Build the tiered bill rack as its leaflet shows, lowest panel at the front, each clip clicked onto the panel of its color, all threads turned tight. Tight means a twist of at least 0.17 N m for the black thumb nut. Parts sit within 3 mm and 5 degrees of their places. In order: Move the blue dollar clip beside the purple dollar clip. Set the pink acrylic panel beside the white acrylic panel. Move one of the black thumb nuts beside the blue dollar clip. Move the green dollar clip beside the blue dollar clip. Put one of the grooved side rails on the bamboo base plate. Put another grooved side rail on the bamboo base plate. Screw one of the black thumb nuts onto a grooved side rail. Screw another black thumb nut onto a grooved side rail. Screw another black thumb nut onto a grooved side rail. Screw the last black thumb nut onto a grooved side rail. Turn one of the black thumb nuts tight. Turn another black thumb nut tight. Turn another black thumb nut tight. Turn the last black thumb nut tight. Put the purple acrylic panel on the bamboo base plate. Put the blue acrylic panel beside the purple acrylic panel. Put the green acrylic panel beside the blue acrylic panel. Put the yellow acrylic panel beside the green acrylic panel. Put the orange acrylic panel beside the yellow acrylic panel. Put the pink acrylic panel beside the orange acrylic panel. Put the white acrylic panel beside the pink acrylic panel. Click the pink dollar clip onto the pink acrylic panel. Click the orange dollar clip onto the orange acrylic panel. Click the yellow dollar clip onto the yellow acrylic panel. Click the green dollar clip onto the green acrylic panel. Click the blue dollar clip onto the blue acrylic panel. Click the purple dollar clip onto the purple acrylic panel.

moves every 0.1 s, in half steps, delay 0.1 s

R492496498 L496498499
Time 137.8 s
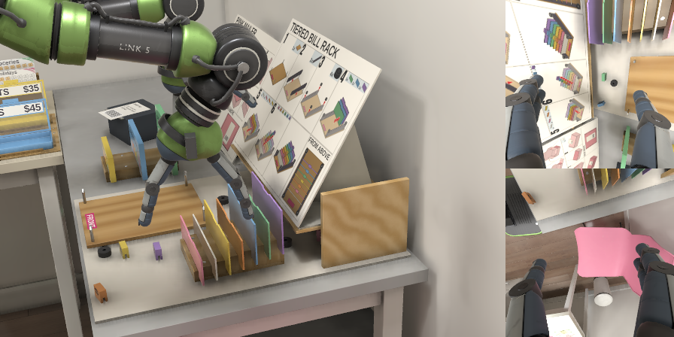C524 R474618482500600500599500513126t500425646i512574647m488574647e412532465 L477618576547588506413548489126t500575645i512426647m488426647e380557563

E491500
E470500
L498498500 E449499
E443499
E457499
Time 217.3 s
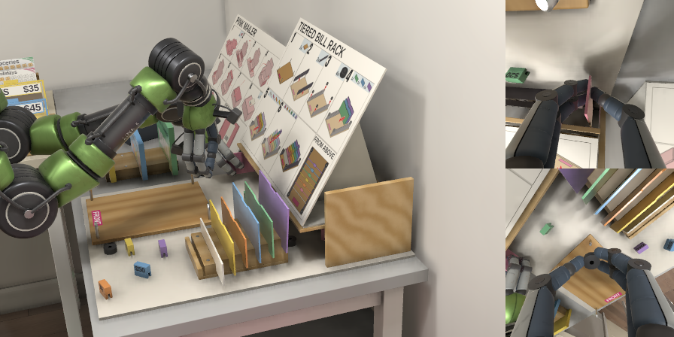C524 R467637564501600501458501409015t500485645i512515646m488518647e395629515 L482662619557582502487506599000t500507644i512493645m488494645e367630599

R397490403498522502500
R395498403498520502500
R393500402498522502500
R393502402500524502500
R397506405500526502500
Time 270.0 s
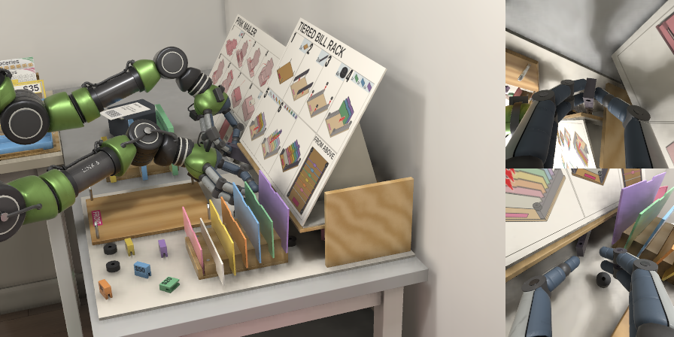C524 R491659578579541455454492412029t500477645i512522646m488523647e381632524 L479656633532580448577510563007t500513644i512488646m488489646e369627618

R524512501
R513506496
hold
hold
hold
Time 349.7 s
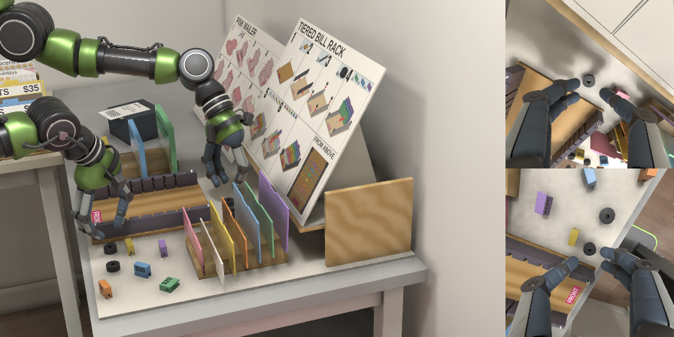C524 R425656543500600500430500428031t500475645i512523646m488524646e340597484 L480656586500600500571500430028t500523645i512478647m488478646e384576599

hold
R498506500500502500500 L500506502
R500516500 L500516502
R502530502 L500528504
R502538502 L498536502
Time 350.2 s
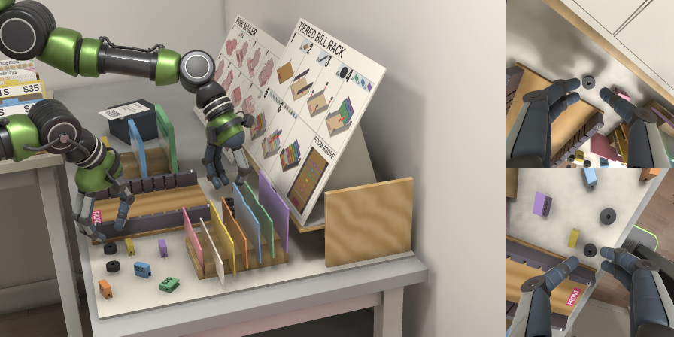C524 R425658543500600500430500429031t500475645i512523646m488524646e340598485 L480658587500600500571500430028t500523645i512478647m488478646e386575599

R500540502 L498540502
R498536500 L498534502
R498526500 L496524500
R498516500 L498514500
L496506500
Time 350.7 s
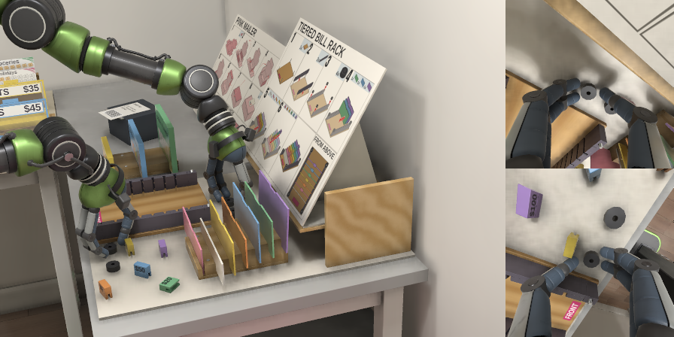C524 R426666544500600500430500429031t500475645i512523646m488524646e341598485 L480666587500600500571500430028t500523645i512478647m488478646e391570599

hold
hold
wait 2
Rt500505500i500496500m500496500 Lt500496500i500505500m500505500
hold
Rm500496500 Lt500496500i500505500
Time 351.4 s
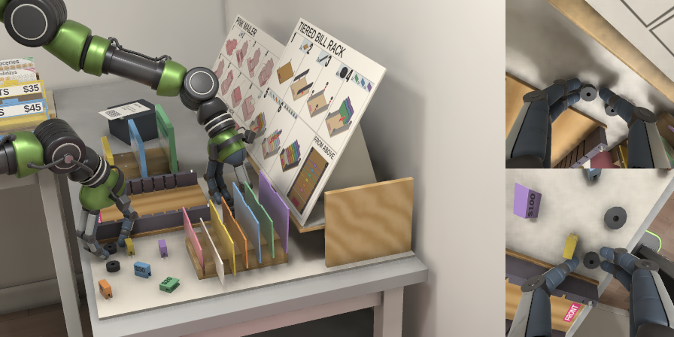C524 R426666544500600500430500429026t500478645i512521646m488521646e341598485 L480666587500600500571500430022t500520645i512481647m488481647e391569599

Rt500505500i500496500m500496500 Lt500496500i500505500m500505500
Rt500505500m500496500 Lt500501500i500505500m500501500
Rt500505500i500496500m500496500 Lt500501500i500505500
Rt500505500i500496501m500496501 Li500506500
Rt500501500m500500501 Li500506500
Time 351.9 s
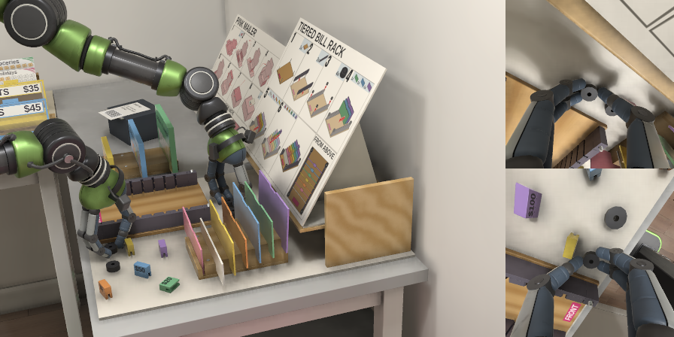C524 R426666544500600500430500429018t500482646i512517646m488517646e341598485 L480666587500600500571500430019t500520645i512486647m488483647e391569599

Rt500502499i500501500 Lt500497499i500502499m500503499
Rt500507497i500496498m500495498 Lt500492497i500505497m500506498
Rt500514494i500492496m500490496 Lt500489496i500506496m500508497
Rt500517493i500488495m500487495 Lt500493498i500505498m500506498
Rm500487495 Lt500493498m500508498
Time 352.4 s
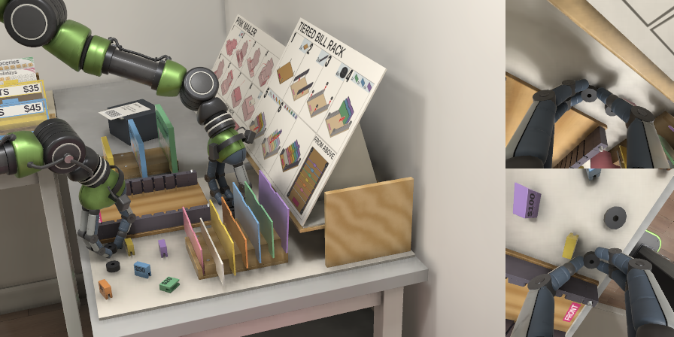C524 R426666543500600500430500429014t500485645i512516646m488516647e341598485 L480666587500600500571500430013t500518644i512490645m488484646e391569599

Rt500514495 Lt500491497i500505498m500510496
hold
Lt500490497i500506498m500511496
hold
hold
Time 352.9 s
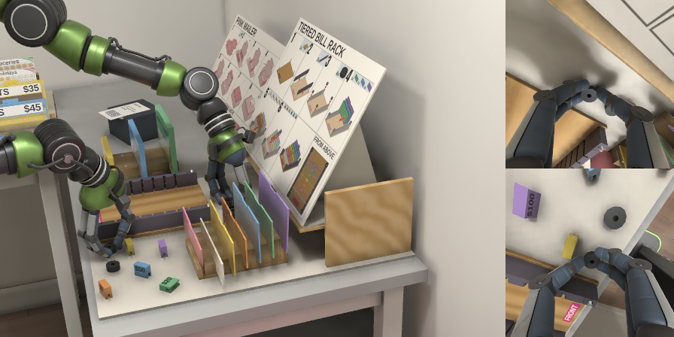C524 R426666543500600500430500429014t500485645i512516646m488516647e341598485 L480666587500600500571500430013t500517644i512491645m488484646e391569599

R498496500 L498494500t500490496m500511496
R494488499 L498488502t500489496m500512496
R486474498 L493476505500496500500
R476458499500498500500 L484464516500488500500t500489496i500506498m500513495
R468446500500488500500 L468450532500472500500t500488496
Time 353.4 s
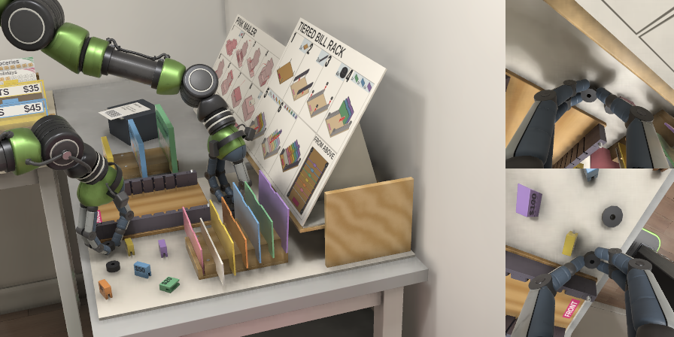C524 R424662543500600500430500429014t500485645i512516646m488516647e339597484 L480663588500600500573500432012t500517644i512491646m488484646e387574600

R468440502500476500500 L449440552500456500500m500514495
R471444507500458500500 L435436571500442498500t500487495i500507497m500515494
R478456511500442500500 L425438584500430500500
R488470519500428500500 L427448584500430500500
R493478521500418500500 L436460575502436500500m500516494
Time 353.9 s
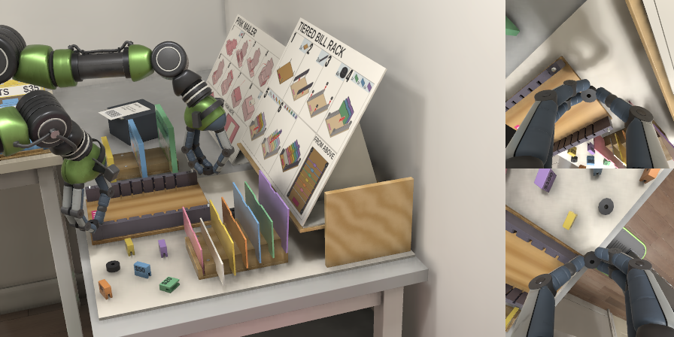C524 R418652545500600500457500410014t500485645i512516646m488516647e338597483 L467650602500600499595499468012t500517644i512492645m488484646e364589602

R497482522500414500500 L453476555502452500500
R497484522500412500500 L470492535502470500500
R496486520500414502500 L484502518500484500500
R496484520500414502500t500513495i500488496m500486495 L491506507
R496484520500414500500
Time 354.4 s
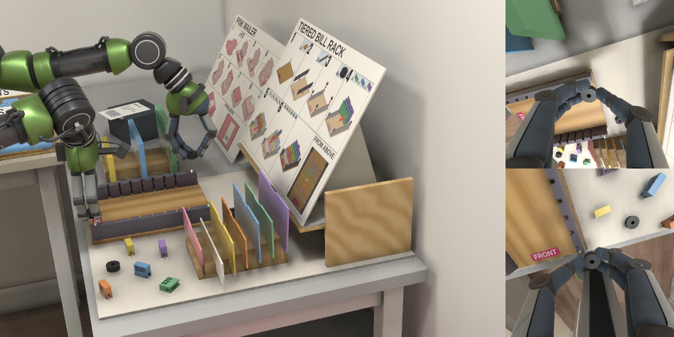C524 R418648550500600500520500402014t500485645i512515646m488516647e347599489 L460648610501600500600499491012t500517644i512492645m488484646e356593603

R495484522502414500500
R496488520502420500500 L498500500
R496492518500430502500
R497500512500446502500
R497506508500466502500 Li500506498m500516493
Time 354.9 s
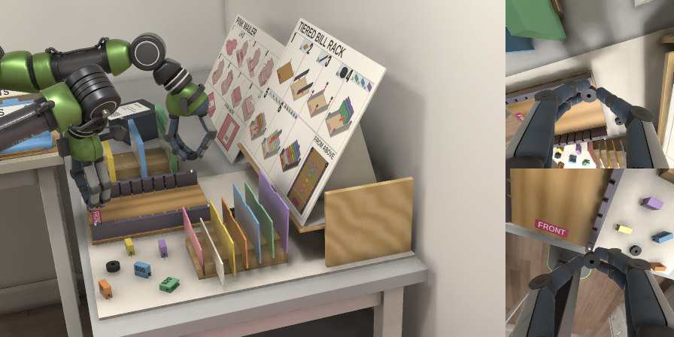C524 R417646553500600500568500426014t500485645i512515646m488516647e355599494 L460648610500600500600500491012t500517644i512492645m488484646e356593603

R498510504500482500500
R498510502
hold
R498502500
hold
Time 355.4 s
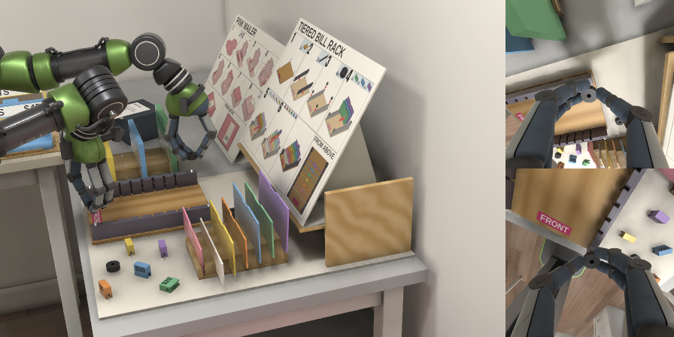C524 R417648554500600500576500435014t500485645i512515646m488516647e358599496 L460648610500600500600500491012t500517644i512492646m488484646e356593603

hold
hold
hold
L500498498
hold
hold
hold
Li500505498m500517493
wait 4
R498502498498500500500 L496500501502500502500
R498506498496500498500 L494504501501500504500
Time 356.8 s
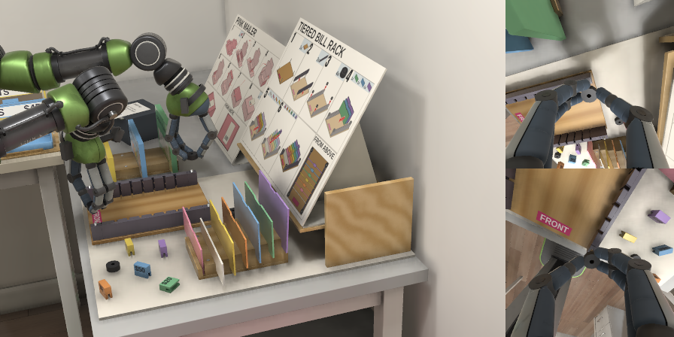C524 R417648554500600500576500435014t500485645i512515646m488516647e358599496 L460648610500600500600500491012t500517644i512492646m488484646e356593603

R498514498 L494512503501500506500
R496522498497500496500 L492520503501500508500
R496526498 L494526503
R496526498 L496526501
R498520500 L498522502
